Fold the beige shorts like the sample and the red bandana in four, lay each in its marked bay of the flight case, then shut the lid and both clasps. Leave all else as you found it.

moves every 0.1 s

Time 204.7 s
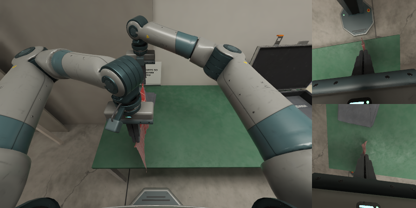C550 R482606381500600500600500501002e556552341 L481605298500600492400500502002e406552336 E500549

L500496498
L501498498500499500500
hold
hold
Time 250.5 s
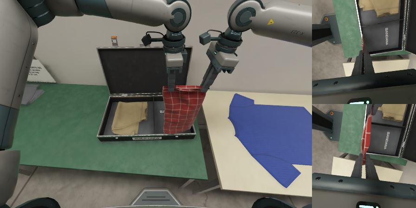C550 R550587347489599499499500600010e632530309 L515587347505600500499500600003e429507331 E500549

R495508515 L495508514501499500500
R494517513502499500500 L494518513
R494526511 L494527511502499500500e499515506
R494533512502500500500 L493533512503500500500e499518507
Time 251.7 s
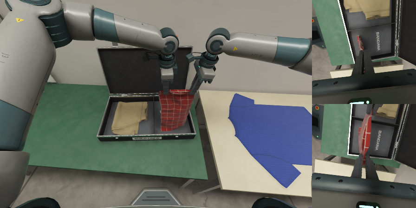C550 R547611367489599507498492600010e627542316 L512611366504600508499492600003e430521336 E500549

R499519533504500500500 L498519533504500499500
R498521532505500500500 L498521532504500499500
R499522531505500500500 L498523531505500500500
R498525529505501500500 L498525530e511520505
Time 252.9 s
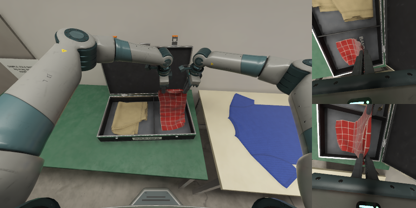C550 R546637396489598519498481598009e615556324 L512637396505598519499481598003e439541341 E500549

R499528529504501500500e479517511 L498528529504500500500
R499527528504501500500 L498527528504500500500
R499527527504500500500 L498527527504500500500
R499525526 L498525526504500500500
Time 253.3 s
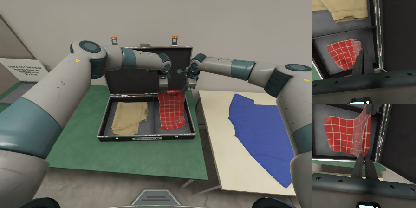C550 R546646405489597522499478597009e610562327 L512646405505597522499478598003e444550341 E500549

R499522523503500500500 L498522524
R498519520503500500500 L498519521503500500500
R499516517 L499516517
R499513514503500499500 L499513513503499499500
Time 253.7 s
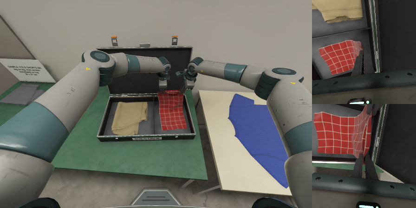C550 R546653412489596524499476597009e605567329 L512653412505597524499476597003e449557340 E500549

R499510511 L498510510
R498507508 L498507507502500500500
R498504505 L499504505
L499502502
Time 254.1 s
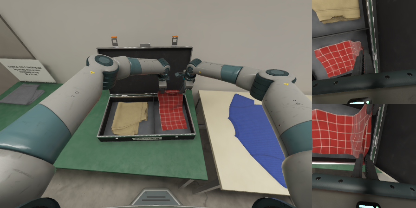C550 R546656415489596526498474597009e602569330 L512656415505597526499474597003e451561340 E500549

R500500500
hold
hold
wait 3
R499499497 L499499496
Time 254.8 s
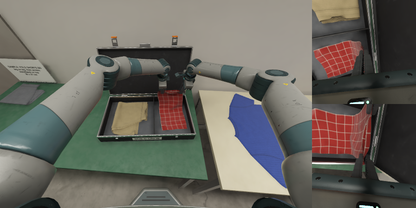C550 R546656416489596526498474597009e601569330 L512656415505596526499474597003e452562340 E500549

R500499494499500500500 L500500494
R501501490 L500501489499499500500
R502502486498499500500 L501503484498499500500
R503505480496499500500 L502505478496499500500
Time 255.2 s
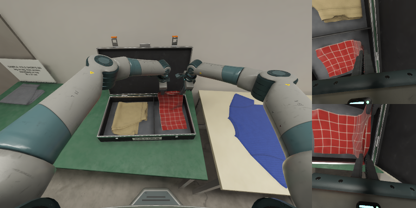C550 R547657413489596524498475597009e603569330 L512657412504597525498475597003e451561340 E500549

R504508476495498500500 L503508473495498499500
R504512473495498500500 L504512470495498499500e498505500
R504516471495499500500 L504515468495498499500e501506501
R503520471495499500500 L504519469495499500500
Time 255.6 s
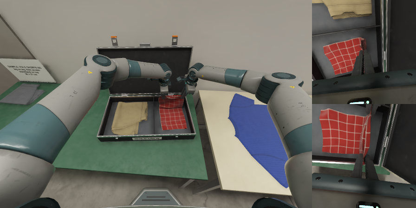C550 R548660405489598519497480598009e607570328 L514660403505598520496480598003e449561340 E500549

R503523471494499500500 L503522469494499500500
R503526472494499500500 L503525470494499500500
R503527472494499500500 L503527471494499500500
R502528472495499499500 L503527471495499500500
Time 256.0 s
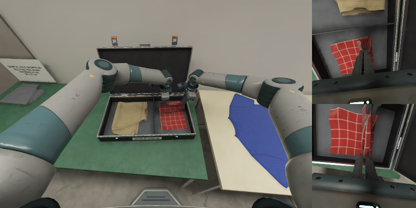C550 R549669396489599513495487599009e609574326 L515669394504599513495487599003e449565340 E500549

R502529472495499499500 L503528471495499499500
R502528472495499499500 L503527471495499499500
R503527471494499500500 L502526471495499499500e504518497
R503526472494499500500 L502525471494499500500
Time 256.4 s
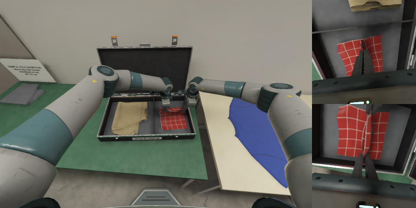C550 R550678388489599507494492600009e610579324 L516678386505600508494492600003e449570339 E500549

R503525472494499500500e499512497 L503524471494499500500
R503526472494499499500 L503525470494499499500
R503525472494499499500 L503524471494499499500
R503524472494499499500 L502523472494499499500
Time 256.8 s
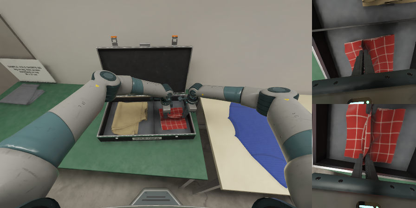C550 R551687379490599500493499600009e611582322 L517686377505600501493499600003e449575338 E500549

R503523474495499500500 L502522473495499500500
R503519477496499500500 L502519477496499500500
R502516481496499500500 L502516480496499500500
R501511486 L501511486
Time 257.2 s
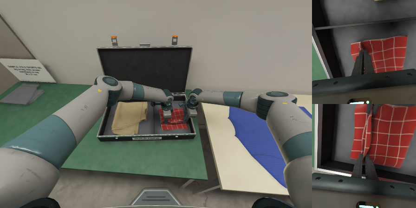C550 R552692373489599496492503600009e611586321 L518692371505600497492503600003e450581337 E500549

R500507490 L500507490
hold
L499501496
hold
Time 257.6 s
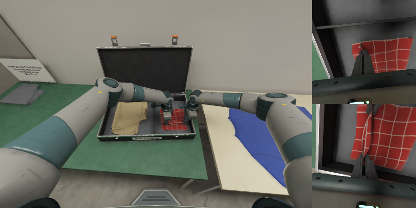C550 R553695371490599494492505600009e611587320 L518694368505600496492505600003e450582336 E500549

hold
hold
R500499496500500500514 L499498496500500500514
R499499493500500500519 L499498493500500500521e501498500
R499499490 L500498490e502498501
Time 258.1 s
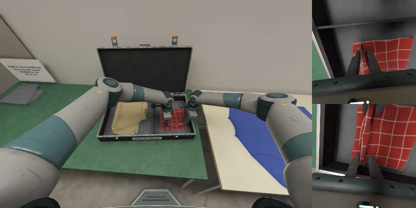C550 R553695370490599494492505600028e612587320 L518694368505600496492505600024e450582336 E500549

R499499488500500500512 L500499487500500500513e501498501
R499499487 L500500485
R500499486500500499512 L500500485500500499513
R499499485 L500499485
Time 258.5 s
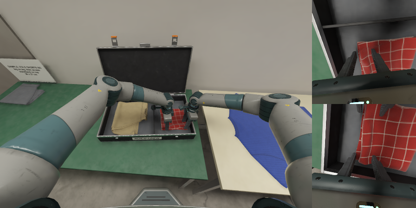C550 R553695367490599494492505600052e614587319 L519694364505600496492505600050e449580337 E500549

R499499484 L500499484
R499499483 L500499484
R500498484 L501498485
R500494487 L500494488
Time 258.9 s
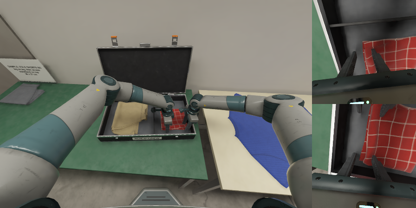C550 R553695362490599494492505600052e616586317 L519694359506600496492505600050e448580337 E500549

R499489492 L499489493
R499479496 L498480496
R499470498 L497471498e494480505
R500461499502500500500 L493464498501500501500e490472506
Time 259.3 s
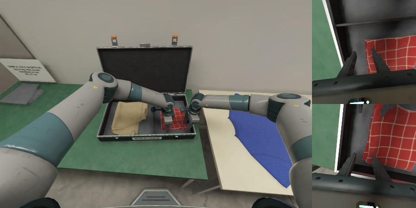C550 R553690360490599494492505600052e619584316 L519689358506600496492505600050e446576338 E500549

R502456499503501501500 L489459499503501501500e487466507
R505454498505502501500 L484456500504502501500e480463506
R507452499505502501500 L479454501505502500500e477462506
R511453499505502500500 L475454502505502500500
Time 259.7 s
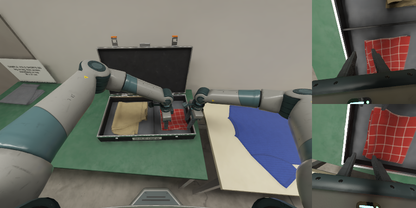C550 R554676360489599499493500600052e625576314 L515676358505600500493501600050e440564341 E500549

R513456499504502500500e519474491 L473456502504502500500
R510467499e513482493 L479468501
R506481499e506489497
L495493499
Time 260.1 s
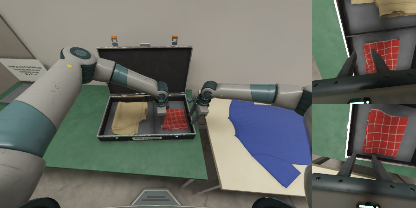C550 R558665361489599503495497600052e631570312 L508665359505600504495497600050e433555341 E500549

hold
hold
L499499499501500500500
hold
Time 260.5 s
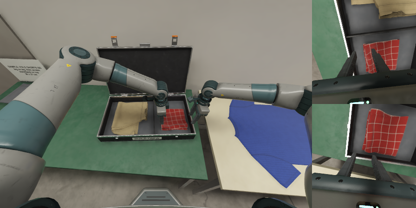C550 R558665360489599503495497600052e631569311 L508664359505600503495497600050e432554341 E500549

hold
hold
R499498497501499500500 L499497499500500500503
R498497496501498499500 L498495500500499500500
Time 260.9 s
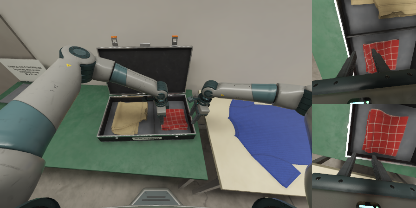C550 R558664360489599503495497600052e631569311 L508664359505600504495496600053e432554341 E500549

R498495492501495499500 L497490501501497500500
R497492488501493498495 L496486501501496500500
R496490482501490498500 L495481503502494500500
R495487478501487497495 L494476504503492500505
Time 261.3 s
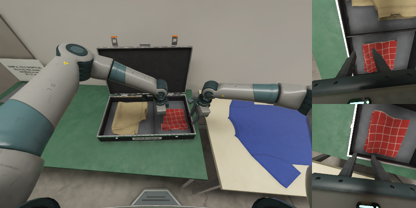C550 R558663357491599503488495599047e631568311 L507661360505600505491495600053e431552341 E500549

R493486474501484496500 L493471505503491500500
R493484471501481496495 L491466507504489501500e493474498
R492484469502480495500 L490461510504487501500e495472498
R491485468502479495495 L489457512505486501506e495469497
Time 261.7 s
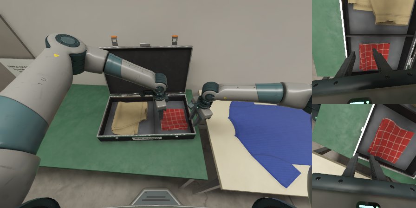C550 R556658349494600504470495595037e633565310 L505651362503599510480491598058e429544341 E500549

R491487468502478495500 L489454513505484500500e493469496
R491490469501478495496 L488452514505484500503e493469495
R491492470501478495500 L487452516506483499500e491470494
R489495471501478496496 L488452517506483499503e490470493
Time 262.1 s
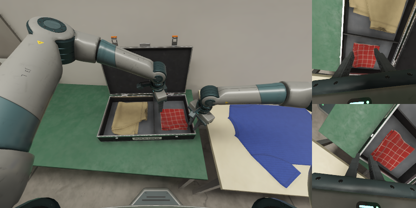C550 R554655341498600505450495586028e632563312 L502639366502599515465487593067e426533339 E500549

R489497472501478497500 L488452518507483497500e488471492
R488499473501478498496 L489451520507483496503e487471491
R488499473501478498500 L489451522508483495500
R488500474501478498496 L489450523508483494503
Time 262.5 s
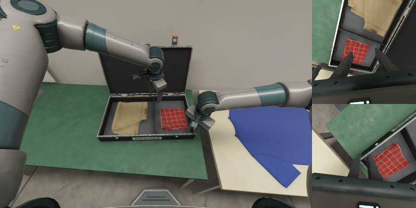C550 R550654333500600506431495572020e630563313 L499623373501597522448481583073e422523336 E500549

R488500474500478498500 L488451525509483494500
R487501474500477498496e489499510 L488451526509482494503
R486501475500477498500 L489452527509482494500
R486502476501478498497 L489453529509483494503e495479491
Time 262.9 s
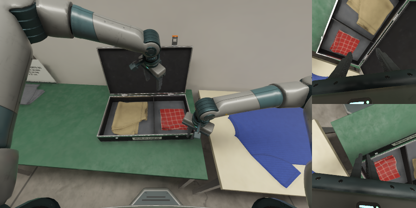C550 R547655325500600507415497553012e627563316 L496608381502595532432478570079e417516333 E500549

R486502476501478499500 L488456530509483494500e497481492
R486503477501478499500 L489458531509483494503e499483493
R486505477500478499500 L489462532508483494500e501487495
R486506479500478498491 L489464533509483494503
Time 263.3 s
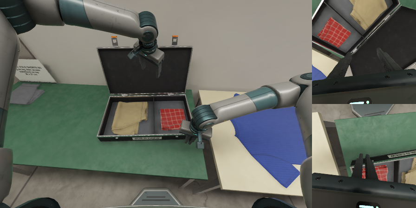C550 R542656317500600508404498527009e622564319 L492593392501591542417477552085e416509330 E500549

R487506481500480498500 L489468535508484494500
R488506484501482498500 L490471536509485493503
R489505486501485499500 L490473538508486492500
R491505489501488499500 L491474540509486491503
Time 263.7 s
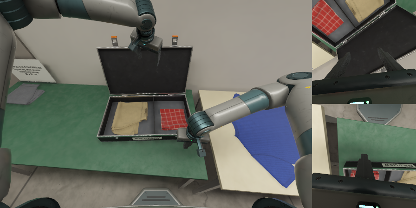C550 R539658312500600509400499509000e617566323 L490585402500587549409479537091e416508329 E500549

R494503491500492500500 L491475543509487491500e504504503
R495502494500494500500 L491476545509487491503e508505504
L491478547508487491500e511507505
L492480547508488491500e513510507
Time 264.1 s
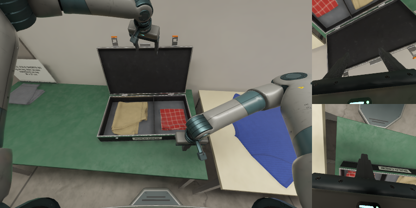C550 R537659310500600509400500499000e615568324 L487576418500582557403487519097e418508330 E500549

L492483546508488492500
L493486543508489493504
L494488538507491494500
L495490533506492494500
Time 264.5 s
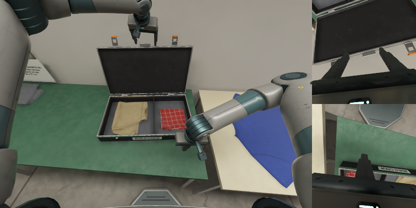C550 R537659309500600509400500498000e615567324 L485572431500578562400494508101e422511332 E500549

L495492527505493495500
L496495521504495496500
L497496515503496497500
L497497510
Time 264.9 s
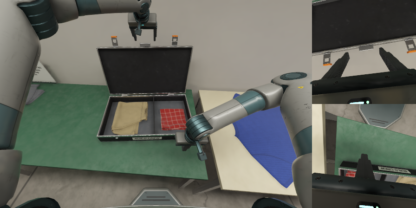C550 R537659309500600509400500498000e615567324 L484570441499575566400499500101e425514334 E500549

hold
hold
L499498499501500500500
hold
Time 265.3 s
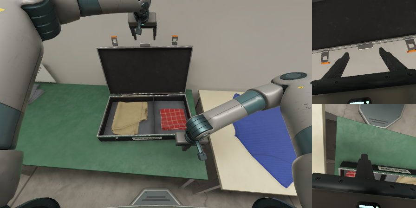C550 R537659309500600509400500498000e615567324 L483570442499575566400500499101e426515334 E500549

hold
hold
L499501500
L499503503
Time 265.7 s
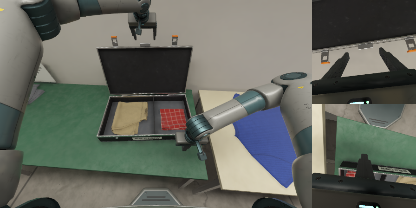C550 R537659309500600509400500498000e615567324 L483570442499574567400500499101e426515334 E500549

L498508508e510509505
L498511512500500500496
L498514515
L497516516
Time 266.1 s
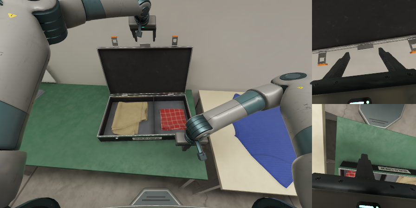C550 R537660309500600509400500498000e615568324 L483574447499575567400500499097e428518335 E500549

L497517517
L497516518501500500496
L497516518
L497515518
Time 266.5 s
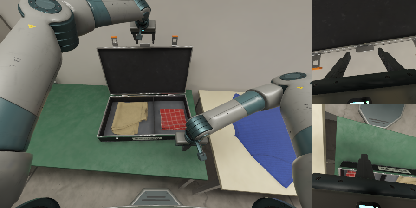C550 R537660309500600509400500498000e615568324 L482579452499575567400500499093e433524338 E500549

L497515517
L498514516501500500497
L497512512
L498508508
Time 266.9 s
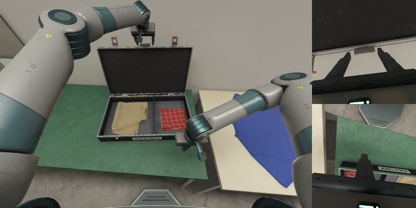C550 R537660309500600509400500498000e615568324 L482584458499574567400500499090e438530339 E500549

L498505504
hold
hold
hold
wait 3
